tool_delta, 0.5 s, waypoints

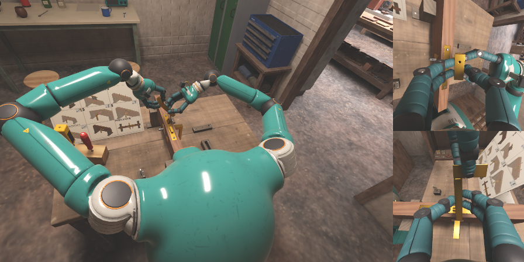R -57 591 637, -75 56 -34, -42 -1 91, 8, tips 0 -13 145, 12 13 146, -12 12 146. L -100 547 634, 45 81 36, 74 -57 36, 14, tips 0 17 145, 12 -14 147, -12 -14 147. Base. Camera 856, 8 75 66, 99 -11 0

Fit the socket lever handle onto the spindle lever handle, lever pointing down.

R500500500500500500503t500498500i500502500m500502500 L500500500499500501487t500477488i500518491m500519491 B499500500
